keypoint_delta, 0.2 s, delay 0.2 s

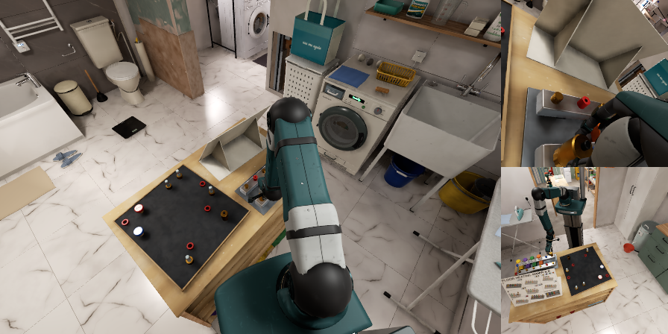R 56 903 550, 0 100 0, -13 0 99, 14, tips 12 26 125, 20 67 126, 6 44 70. Base. Head -18 52. Camera 1001, 0 79 62, 100 0 0

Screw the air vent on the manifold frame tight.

R500499500501501495500501503t506496500i494504500m500500499 B500500500
